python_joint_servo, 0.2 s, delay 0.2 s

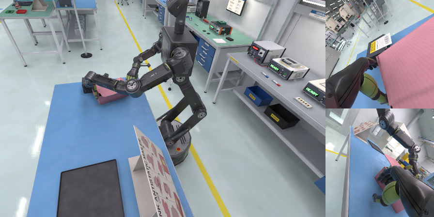R joints 0 50 -35 123 72 -34 -38, 321 -86 40, 15 37 -91, 36 84 40, 40, tips 15 19 124, 21 75 125, 4 75 125, -12 75 121, -28 77 109. L joints 63 15 -64 55 78 -57 -34, 613 33 64, 0 0 -100, -47 88 0, 96, tips 14 11 123, 21 -106 124, 4 -106 125, -13 -106 122, -28 -103 103. Torso joints 450. Base. Camera 345 1079 855, -18 -72 -67, -98 17 8
right.servo_j([0.000, 0.881, -0.613, 2.154, 1.250, -0.592, -0.657])
right.gripper.move(0.040)
right.move_thumb(0.015, 0.019, 0.124)
right.move_index(0.021, 0.075, 0.125)
right.move_middle(0.004, 0.075, 0.125)
right.move_ring(-0.012, 0.075, 0.121)
right.move_little(-0.028, 0.077, 0.109)
left.servo_j([1.104, 0.259, -1.120, 0.954, 1.362, -0.986, -0.588])
left.gripper.move(0.096)
left.move_thumb(0.014, 0.011, 0.123)
left.move_index(0.021, -0.106, 0.124)
left.move_middle(0.004, -0.106, 0.125)
left.move_ring(-0.013, -0.106, 0.122)
left.move_little(-0.028, -0.103, 0.103)
torso.move(0.450)
base.move(0.000, 0.000, 0.000)

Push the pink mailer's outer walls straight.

right.servo_j([0.016, 0.869, -0.617, 2.143, 1.251, -0.601, -0.656])
right.move_middle(0.004, 0.074, 0.125)
right.move_ring(-0.013, 0.074, 0.122)
left.servo_j([1.100, 0.263, -1.123, 0.969, 1.355, -0.984, -0.574])
left.move_thumb(0.016, 0.013, 0.123)
left.move_little(-0.028, -0.104, 0.102)
